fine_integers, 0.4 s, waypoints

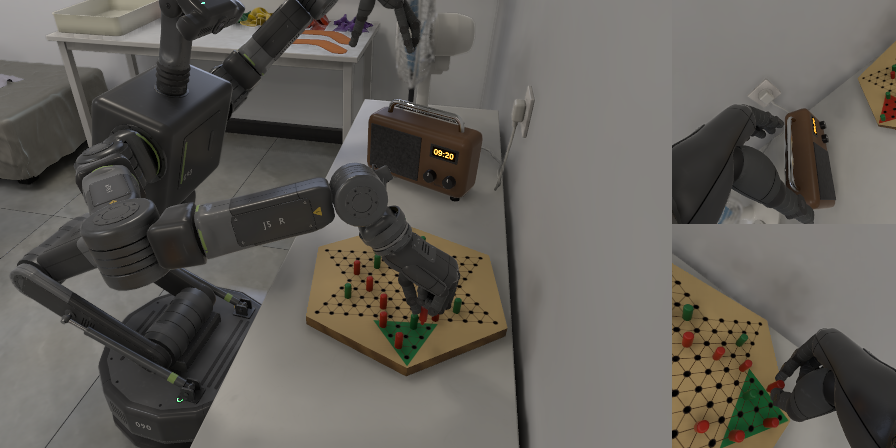R 696 -319 81, 0 0 -100, 100 8 0, 0, tips 15 35 124, 17 56 125, 7 44 67, -10 40 60, -21 40 54. L 512 137 330, 0 0 -100, -100 0 0, 96, tips 15 12 123, 21 -106 124, 4 -106 125, -13 -107 122, -28 -104 102. Base. Camera 734 -895 625, -24 78 -57, 96 29 0
69609,-31882,8129,-21274,-23102,-70,37,1472,3477,12368,1657,5640,12533,669,4388,6733,-976,4015,5969,-2118,3956,5427,51199,13722,33016,22215,-22191,-32,9600,1506,1201,12308,2108,-10565,12424,399,-10618,12530,-1253,-10691,12154,-2813,-10436,10222,0,0,0

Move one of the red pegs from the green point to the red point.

67463,-26054,9559,-20905,-23420,-64,0,1591,4474,12050,1799,4545,12150,670,4392,6380,-972,4174,5649,-2105,4031,5241,51186,13734,33016,22211,-22187,-33,9600,1506,1201,12308,2108,-10565,12424,399,-10618,12530,-1253,-10691,12154,-2813,-10437,10222,-16,3,1
